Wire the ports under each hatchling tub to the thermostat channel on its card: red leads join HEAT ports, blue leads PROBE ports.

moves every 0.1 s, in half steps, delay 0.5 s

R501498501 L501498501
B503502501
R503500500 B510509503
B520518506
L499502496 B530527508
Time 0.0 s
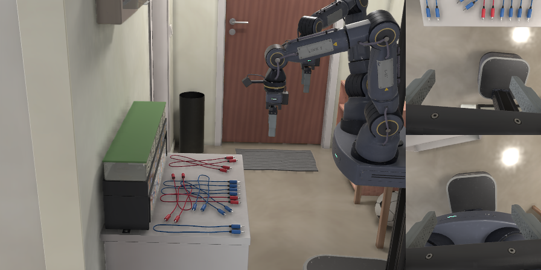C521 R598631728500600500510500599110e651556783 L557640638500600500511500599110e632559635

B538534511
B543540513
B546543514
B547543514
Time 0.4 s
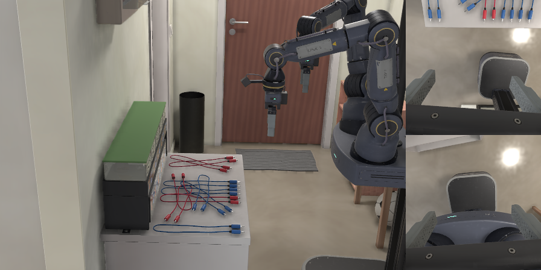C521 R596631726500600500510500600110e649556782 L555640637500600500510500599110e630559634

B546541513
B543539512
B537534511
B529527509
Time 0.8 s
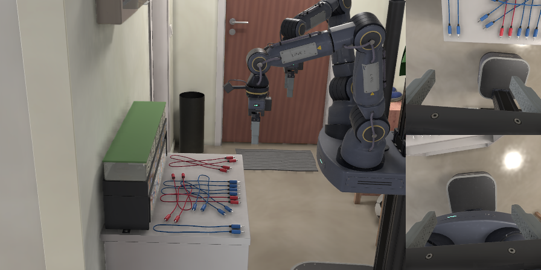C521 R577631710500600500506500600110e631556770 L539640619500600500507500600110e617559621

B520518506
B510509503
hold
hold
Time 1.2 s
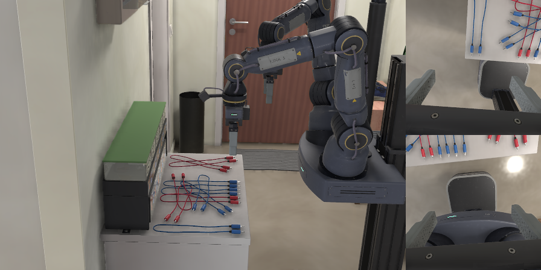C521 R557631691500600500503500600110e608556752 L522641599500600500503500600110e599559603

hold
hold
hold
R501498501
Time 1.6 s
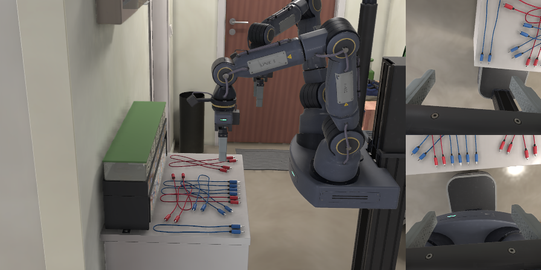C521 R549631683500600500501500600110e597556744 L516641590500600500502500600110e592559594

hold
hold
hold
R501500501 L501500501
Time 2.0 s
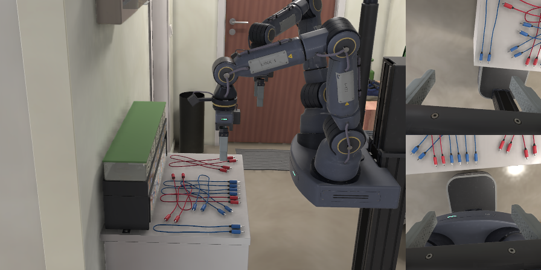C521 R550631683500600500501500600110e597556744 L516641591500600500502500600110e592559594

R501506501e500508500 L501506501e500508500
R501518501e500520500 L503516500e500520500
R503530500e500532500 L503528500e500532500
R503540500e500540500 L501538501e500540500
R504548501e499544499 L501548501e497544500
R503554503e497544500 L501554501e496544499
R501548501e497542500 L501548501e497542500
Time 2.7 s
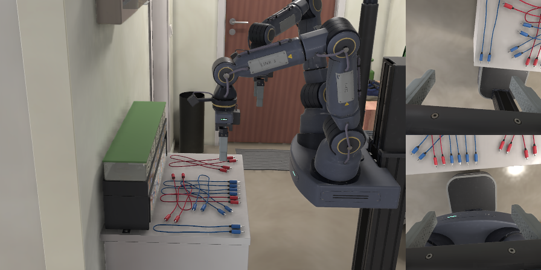C521 R550632683500600500501500600110e597557744 L516642591500600500502500600110e591561594

R501544501e499542499 L503544503e500542500
R501536501e500542500 L504536501e501540501
R504540501e500542500 L503538500e500542500
R503540500e500540500 L501540501e499542499
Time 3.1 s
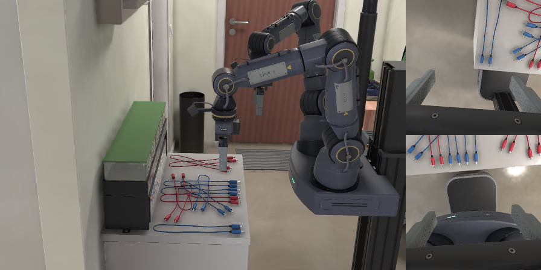C521 R550640683500600500501500600110e597564744 L516650591500600500502500600110e591568594

R501540501e500542500 L501540501e499542499
R501540501e500542500 L501540501e500542500
R501540501e500542500 L501540501e499542501
R503542500e500542500 L503540500e500542500
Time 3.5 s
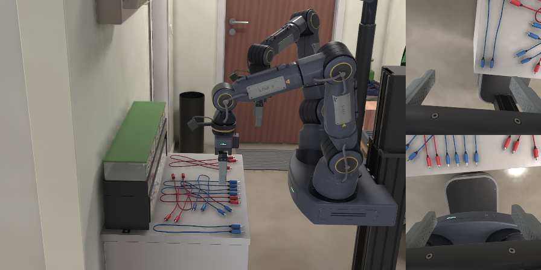C521 R550650683500600500501500600110e597573743 L517660591500600500502500600110e591577594

R501540501e500542500 L503538500e500542500
R501540501e500542500 L503540500e500542500
R501538501e500542500 L501540501e500542500
R503540500e500542500 L501540501e500542500
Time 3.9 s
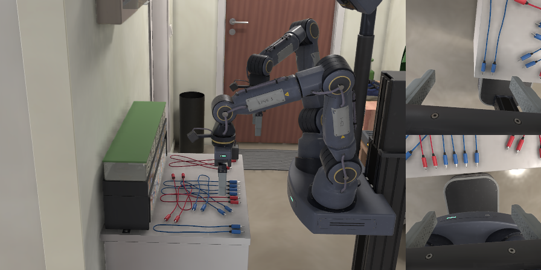C521 R550658683500600500501500600110e597582744 L516668591500600500502500600110e591586594

R503540500e500542500 L501538501e500542500
R501536501e501542501 L501534501e501542501
R501526501e501540501 L501524501e503538500
R501512501e501524501 L501512501e503524500
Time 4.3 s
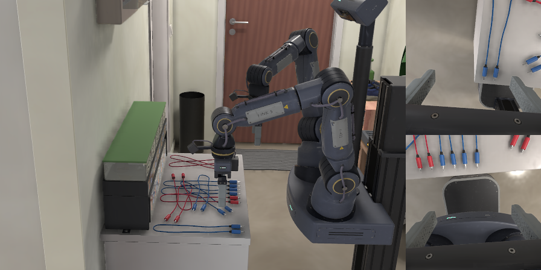C521 R550667683500600500501500600110e597590743 L517677591500600500502500600110e591594594

hold
hold
hold
hold
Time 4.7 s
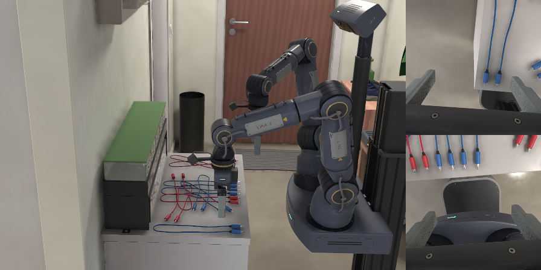C521 R550676683500600500501500600110e597599743 L516686591500600500502500600110e591603594

hold
R487502504500508503460
R468506507500520508460
R443510512501534516460
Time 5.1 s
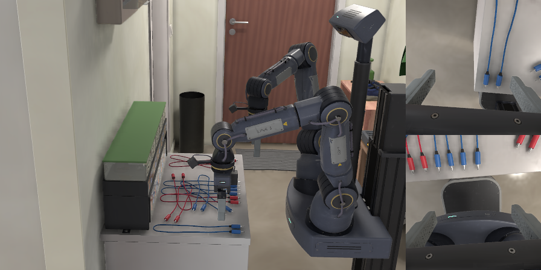C521 R550677683500600500501500600110e597602744 L516687591500600500502500600110e592606594

R427516517504544521500
R410522520507554524460
R395526526510562527460
R391532527514564525460
R397536527516562524460
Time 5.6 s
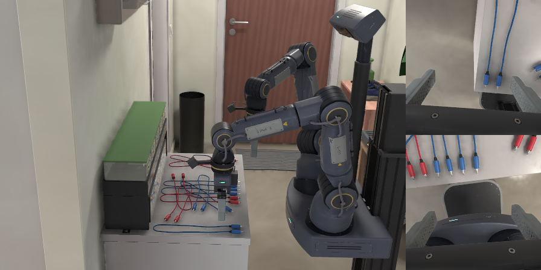C521 R546678684497600500507500600110e596603743 L516687591500600500502500600110e591606594

R400542527518560521460
R404544529520560520466
R405548530523560517500
R411550527523558514500
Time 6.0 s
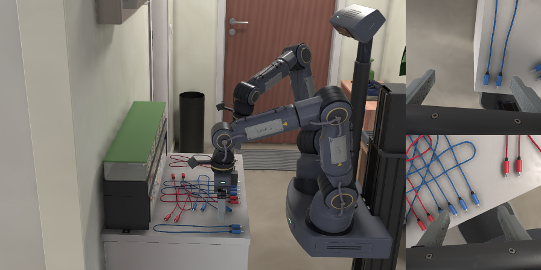C521 R527682688483598509544500590070e589603738 L516687591500600500502500600110e591606594

R420550524523552511500
R435540520520542508500
R453532516514532506500
R470522510508522503500
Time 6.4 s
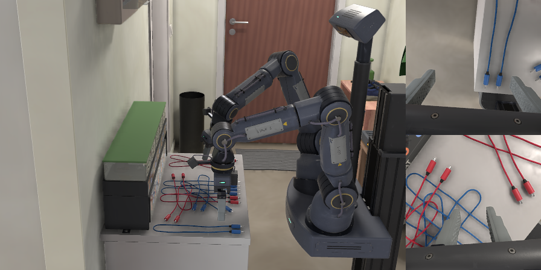C521 R506691693477592531579499561030e574608723 L516687591500600500502500600110e592606594

R487510507
R497502503501502501500
R501498501
hold
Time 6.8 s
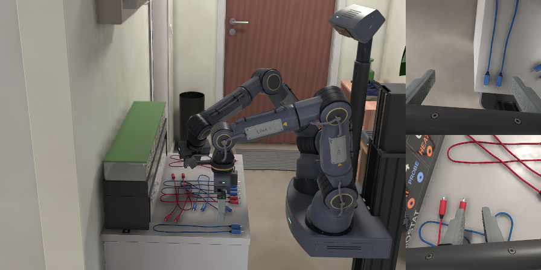C521 R488701698486584552596499527025e558621707 L516687591500600500502500600110e592606594

hold
hold
R503498503
hold
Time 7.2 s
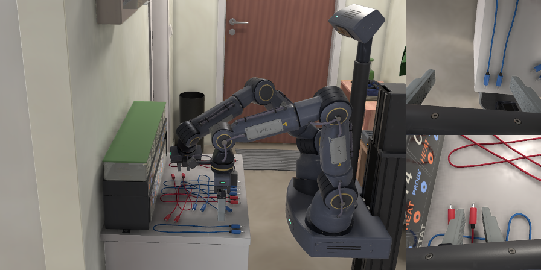C521 R484704699490582557598499517025e553627703 L516687591500600500502500600110e592606594

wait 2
R501500501
R501504501497500500500
R501508501494500500500
R501510501494498500500
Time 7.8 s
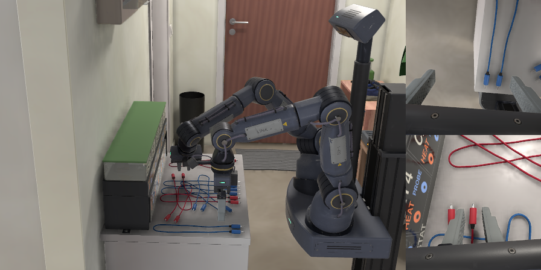C521 R484704699490582557598500518025e553626703 L516687591500600500502500600110e592606594

R500510500496498499500
R500510500496498499500
R500510500
R501510501497500500500
R501510501
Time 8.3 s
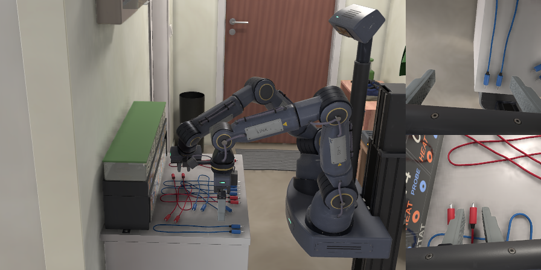C521 R484705699490583555598500518025e553626703 L516687591500600500502500600110e592606594

R501508501
R501510501
R503510503
R503510503
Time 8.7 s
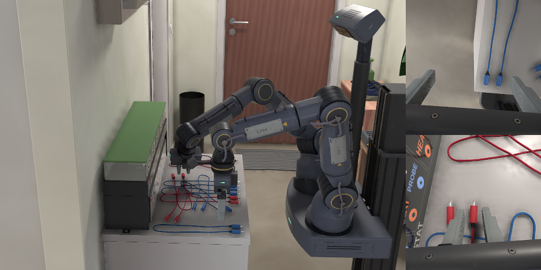C521 R484708699490584553598500519025e552627704 L516687591500600500502500600110e592606594

R501508501
R501508501
R501510501
hold
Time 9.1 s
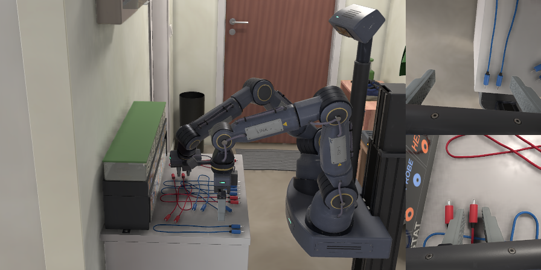C521 R484710699490585552598500519025e552627704 L516687591500600500502500600110e592606594

R501498501
hold
hold
hold
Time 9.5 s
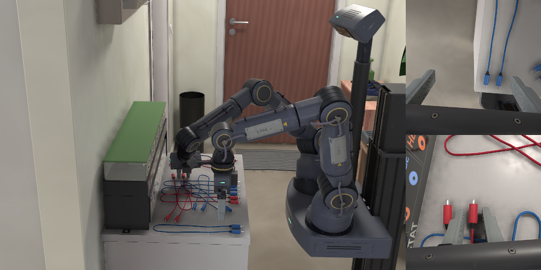C521 R484712699490585552598500519025e551628704 L516687591500600500502500600110e592606594

hold
hold
R501500501500500500475
hold
hold
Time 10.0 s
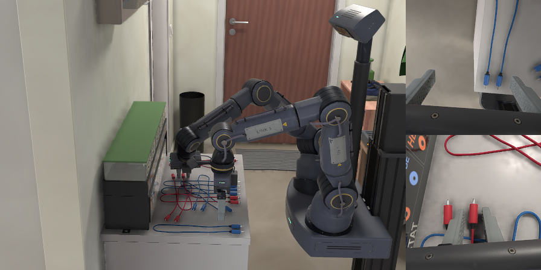C521 R484712699490585552598500519025e551628704 L516687591500600500502500600110e592606594

hold
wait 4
R507486501499498501500
R511472497500492500500
R506456486501476501500
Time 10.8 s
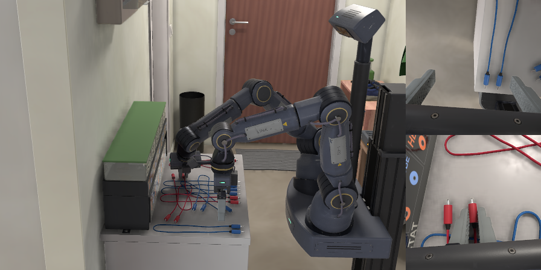C521 R484712699490585552598500519012e551628704 L516687591500600500502500600110e592606594

R497450472501460501500
R484456459501440501500
R474472452501428501500
R471484446503422503500
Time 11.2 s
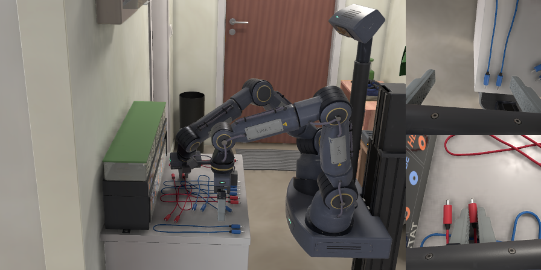C521 R484711699490585552598500520011e552627704 L516687591500600500502500600110e592606594

R473492445503420503500
R474498444500418503500
R476504445500420503500
R479510451500428503500
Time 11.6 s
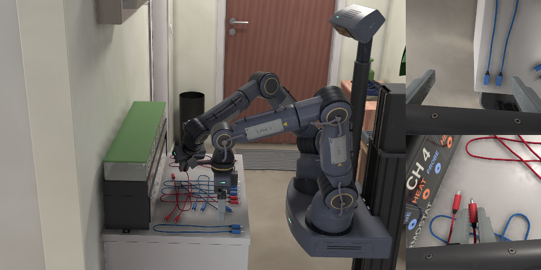C521 R483702693475584548589500546011e558621706 L517687591500600500502500600110e592606594

R481514459500440503500e483508534
R483516472499460501500
R486516483499476501500
R493510493499490501500
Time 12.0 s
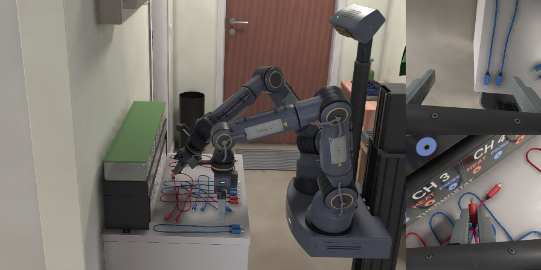C521 R477700681451583527548500587011e561617710 L516687591500600500502500600110e592606594

hold
R503500503500500500500
hold
R501498501
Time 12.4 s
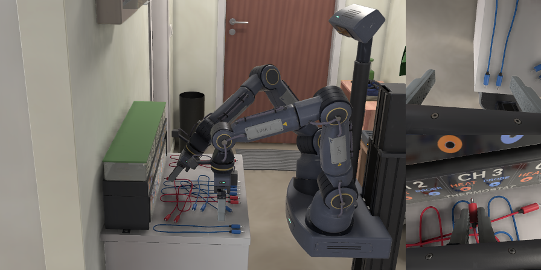C521 R473703672443582504507500600011e558618717 L516687591500600500502500600110e592606594

R497498500
R493498501
R492498503
R492498503
R492498500
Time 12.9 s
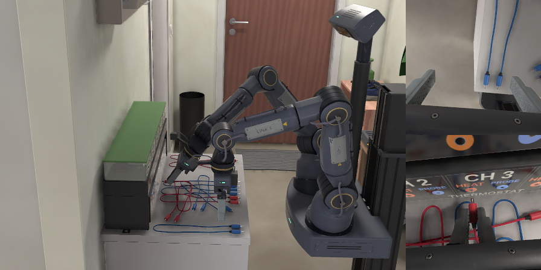C521 R472705671443582501502500600011e557619717 L516687591500600500502500600110e592606594

R492498500
R490498501
R492498503
R492498503
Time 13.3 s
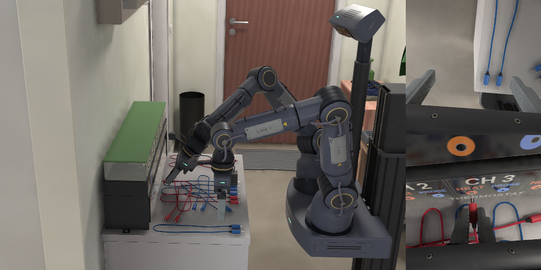C521 R471704671443582501502500600011e556620717 L516687591500600500502500600110e592606594

R490500501
R489500500
R487500501
R487498501
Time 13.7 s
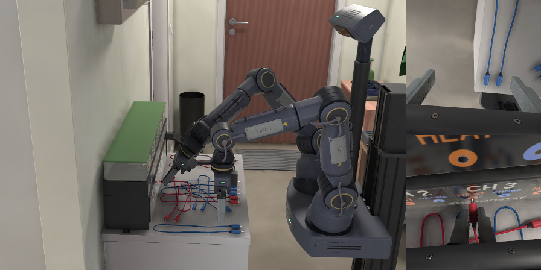C521 R468704671443582501502500600011e555621717 L516687591500600500502500600110e592606594

R487498501
R484498501
hold
hold
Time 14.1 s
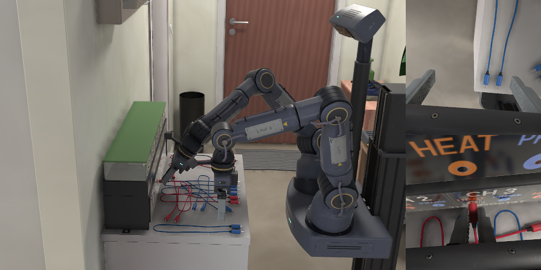C521 R467704671443582501502500600011e554622717 L517687591500600500502500600110e592606594

R496500501
R504500501
R507500501
hold
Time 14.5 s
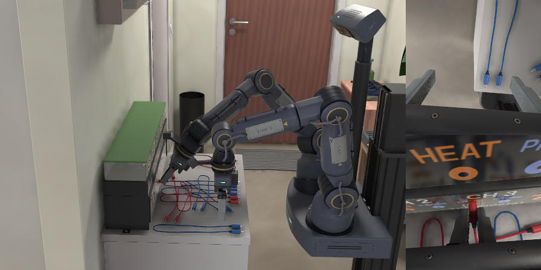C521 R467704671444583502503500600011e553623716 L517687591500600500502500600110e591606594

hold
R506500500501500499513
hold
hold
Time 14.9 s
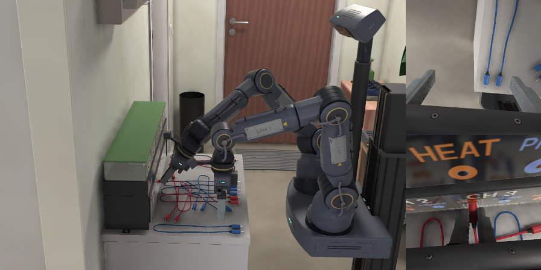C521 R466704671443582501502500600011e554622717 L516687591500600500502500600110e591606594

hold
hold
hold
R504496501
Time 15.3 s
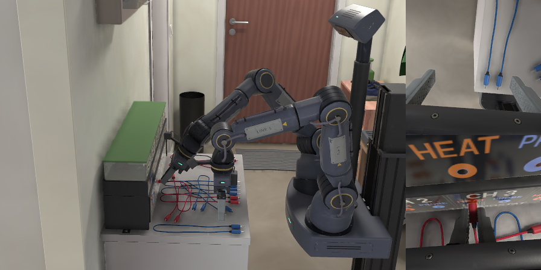C521 R467704671442582501502500600011e554622716 L516687591500600500502500600110e592606594

R510486499499498501500
R517474491499494501500
R524464470499484501500
R531464446500472503500
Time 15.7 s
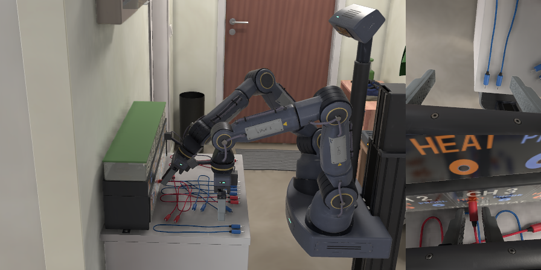C521 R467705671443582501502500600024e554622716 L516687591500600500502500600110e592606594

R531474421500458506500
R529482402499448507500
R522494395497444506500
R514500392497442506500e460536503
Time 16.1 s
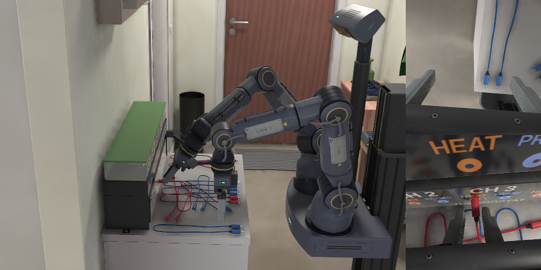C521 R469701669442582499499500600024e556620717 L516687591500600500502500600110e592606594

R502508393496442507500e446554500
R495514394496444507500
R492520408494450506500
R491522427494458506500
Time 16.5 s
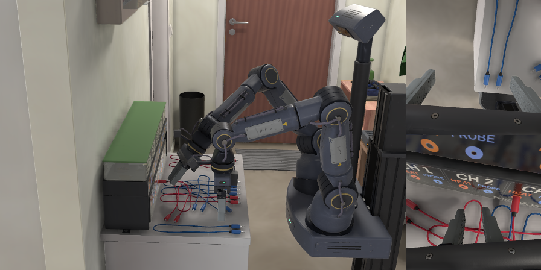C521 R476696652443579480467500595024e558619718 L516687591500600500502500600110e592606594

R493522453496472504500
R497522475497484503500
R501512490
R501504499500498500500
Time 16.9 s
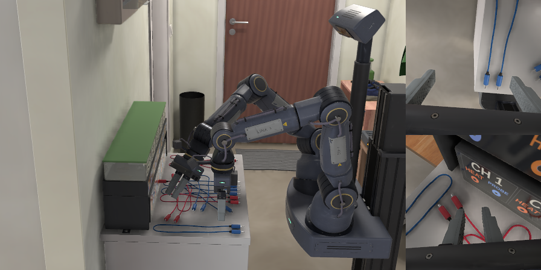C521 R476699629452577457432500574024e548629717 L516687591500600500502500600110e592606594

hold
hold
hold
R500502503499498501500
